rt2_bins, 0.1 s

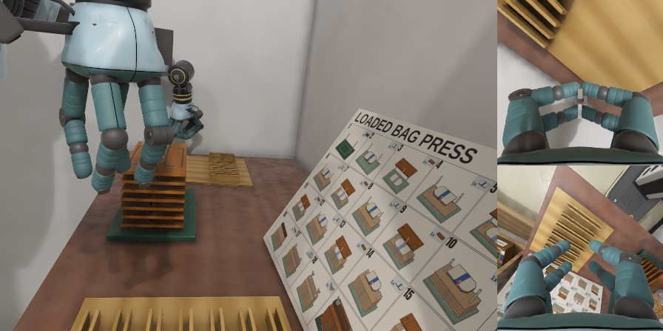R 429 -316 231, 0 0 -100, -62 78 0, 25, tips 19 -21 130, 19 21 131, -19 21 131, -19 -21 131. L 420 559 65, 7 24 -97, -74 -64 -21, 0, tips 19 7 107, 19 -7 107, -19 -7 107, -19 7 107. Base. Camera 517 -639 333, 10 96 -27, 99 -7 10

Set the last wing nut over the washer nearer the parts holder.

0 128 128 128 128 128 141 196 128 128 128 128 128 128 128 128 128 128 128 128 127 120 146 127 128 140 255 128 128 128 128 128 128 128 128 128 128 129 129 128 128 128
